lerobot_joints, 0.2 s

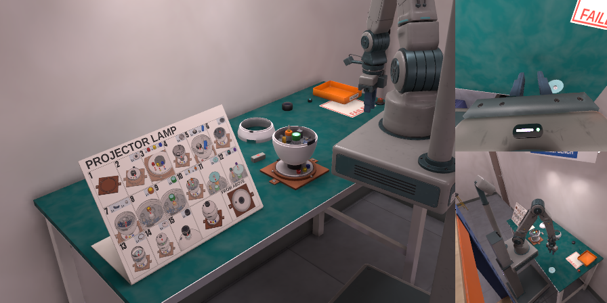R joints 49 26 7 143 -15 12 -35, 283 -203 107, -1 0 -100, 13 -99 -1, 27. Torso joints 589. Base. Camera -411 1208 790, 61 -63 -48, -74 -67 -5
{"j1.pos": 48.6, "j2.pos": 25.7, "j3.pos": 7.0, "j4.pos": 143.2, "j5.pos": -14.5, "j6.pos": 12.1, "j7.pos": -35.3, "grip.pos": 24, "t1.pos": 589.2, "forward.pos": 0.0, "left.pos": 0.0, "turn_left.pos": 0.0}

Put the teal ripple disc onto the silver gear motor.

{"j1.pos": 57.6, "j2.pos": 30.3, "j3.pos": 4.8, "j4.pos": 141.8, "j5.pos": -18.8, "j6.pos": 8.6, "j7.pos": -42.1, "grip.pos": 24, "t1.pos": 589.2, "forward.pos": 0.0, "left.pos": 0.0, "turn_left.pos": 0.0}
